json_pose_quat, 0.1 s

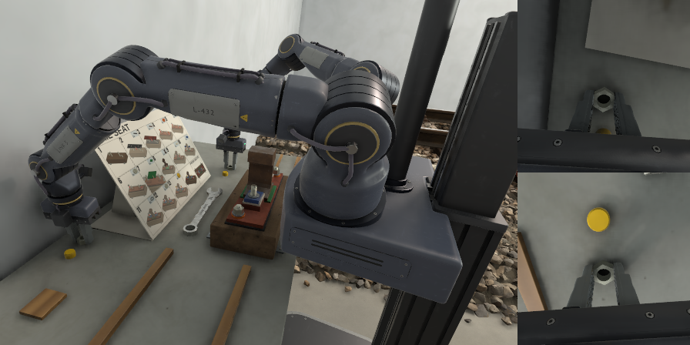R 541 -368 15, 0 0 -100, 99 16 0, 23. L 646 233 15, 4 -15 -99, -96 -27 0, 23. Base. Camera 28 649 514, 32 -85 -42, -92 -39 8
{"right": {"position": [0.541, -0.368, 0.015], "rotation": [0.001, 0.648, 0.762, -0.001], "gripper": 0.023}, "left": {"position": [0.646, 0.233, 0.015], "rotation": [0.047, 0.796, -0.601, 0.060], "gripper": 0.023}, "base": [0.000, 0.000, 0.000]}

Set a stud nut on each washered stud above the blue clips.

{"right": {"position": [0.541, -0.368, 0.018], "gripper": 0.000}, "left": {"position": [0.646, 0.233, 0.019], "gripper": 0.000}}
